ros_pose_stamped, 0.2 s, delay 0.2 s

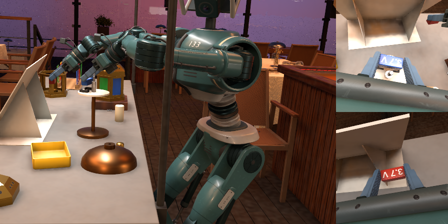R 524 -427 176, 72 -17 -67, -23 -97 0, 51. L 441 -158 220, 57 -47 -67, -63 -78 1, 51. Base. Camera 816 1340 485, -42 -88 -24, -91 41 6
right_pose: {position: {x: 0.5238, y: -0.4270, z: 0.1759}, orientation: {x: 0.908, y: -0.104, z: 0.403, w: 0.047}}
right_gripper: {position: 0.0508}
left_pose: {position: {x: 0.4409, y: -0.1579, z: 0.2204}, orientation: {x: 0.863, y: -0.304, z: 0.380, w: 0.137}}
left_gripper: {position: 0.0508}
base: {forward: 0.0000, left: 0.0000, turn_left: 0.000}

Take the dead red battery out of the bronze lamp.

right_pose: {position: {x: 0.5237, y: -0.4269, z: 0.1763}, orientation: {x: 0.908, y: -0.104, z: 0.403, w: 0.048}}
right_gripper: {position: 0.0408}
left_pose: {position: {x: 0.4409, y: -0.1581, z: 0.2106}, orientation: {x: 0.863, y: -0.304, z: 0.379, w: 0.137}}
left_gripper: {position: 0.0408}
base: {forward: 0.0000, left: 0.0003, turn_left: 0.000}
